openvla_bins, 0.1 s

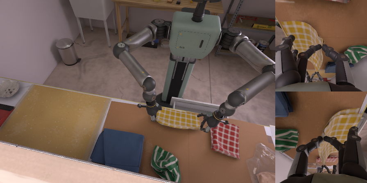R 113 173 1125, 21 65 73, 22 -76 62, 0, tips 0 -3 143, 23 83 143, 0 14 144, -23 77 146. L 409 226 1084, -27 57 78, -20 76 -62, 0, tips 0 11 145, 23 -77 145, 0 -6 147, -23 -77 145. Base. Camera 1979, 1 -61 -79

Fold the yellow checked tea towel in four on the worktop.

126 139 129 131 127 128 0 128 128 128 128 128 128 128 128 128 128 128 128 126 138 130 131 130 127 0 128 128 128 128 128 128 128 128 128 128 128 128 128 128 128
